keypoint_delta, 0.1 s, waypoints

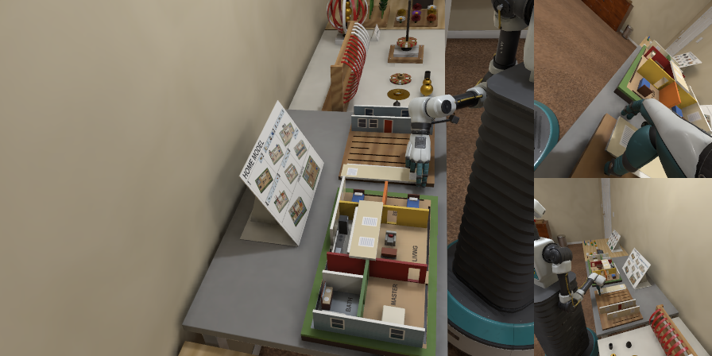R 402 1049 1251, 0 100 0, -26 0 -96, 87, tips 15 -4 124, 24 97 125, 6 97 125, -10 40 66, -22 39 59. Base. Camera 1078, -7 62 78, 99 12 0

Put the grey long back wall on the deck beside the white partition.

R500501499500498496503500507t500506500i500494500m500494500r500499500l500500500 B500500500
